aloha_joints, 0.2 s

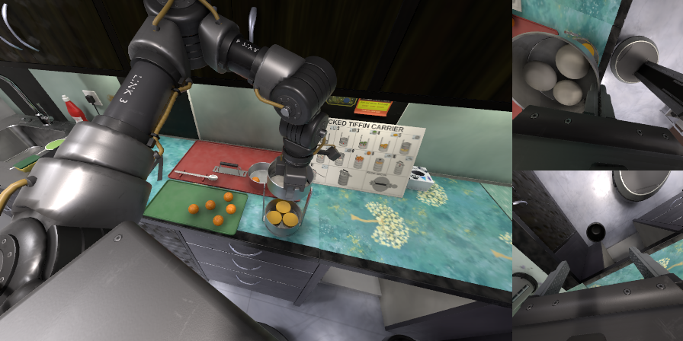R joints -4 132 -6 119 -58 31 128, 355 -524 327, 0 0 -100, 0 100 0, 110. L joints 120 21 -111 120 -68 19 -57, 443 142 258, 0 1 -100, -91 -41 0, 3. Torso joints 798. Base. Head 33 44. Camera 119 44 658, 61 39 -69, 54 -84 0
[2.087, 0.358, -1.934, 2.099, -1.185, 0.334, -1.000, 0.02, -0.078, 2.311, -0.099, 2.083, -1.005, 0.538, 2.235, 1.00, 0.798, 0.000, 0.000, 0.000, 0.570, 0.768]

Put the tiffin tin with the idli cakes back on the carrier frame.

[2.040, 0.351, -1.951, 2.109, -1.175, 0.271, -0.990, 0.00, -0.078, 2.311, -0.099, 2.083, -1.005, 0.538, 2.234, 1.00, 0.798, 0.000, 0.000, 0.000, 0.570, 0.768]
